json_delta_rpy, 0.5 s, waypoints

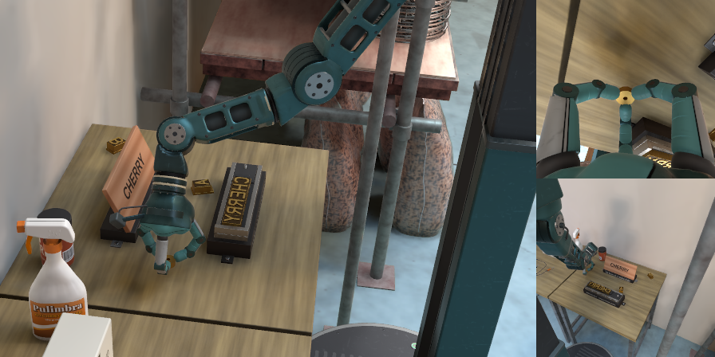R 477 224 782, 0 0 -100, -2 -100 0, 21, tips 0 -18 136, 16 9 136, -17 10 136. Camera 227 1406 1791, 5 -83 -56, -99 -11 6

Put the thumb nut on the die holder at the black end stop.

{"arm": {"position": {"x": -0.4, "y": -0.1, "z": 45.2}, "rotation": {"roll": 0.2, "pitch": -0.8, "yaw": 0.5}, "grip": 0.04, "thumb": {"thumb_x": 0.0, "thumb_y": 9.5, "thumb_z": -6.5}, "index": {"index_x": -14.5, "index_y": -8.5, "index_z": -11.5}, "middle": {"middle_x": 14.5, "middle_y": -9.0, "middle_z": -12.5}}}
